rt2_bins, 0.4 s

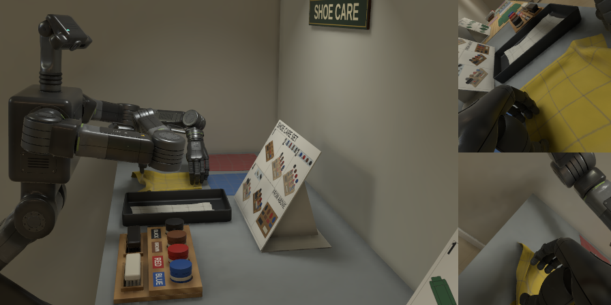R 280 204 69, 0 3 -100, -1 100 3, 48, tips 15 15 124, 21 79 126, 4 78 125, -13 79 122, -28 81 110. L 461 209 15, 0 -2 -100, 0 100 -2, 42, tips 15 -18 124, 21 -74 125, 4 -75 126, -12 -75 122, -28 -77 110. Base. Camera 327 -1640 602, 14 96 -25, 99 -14 0

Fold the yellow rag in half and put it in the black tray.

0 128 128 128 128 128 128 128 128 128 128 128 128 128 128 128 128 128 128 128 128 128 128 128 124 128 128 128 128 255 130 103 119 127 144 125 128 139 126 128 132 128 128 133 128 128 128 128
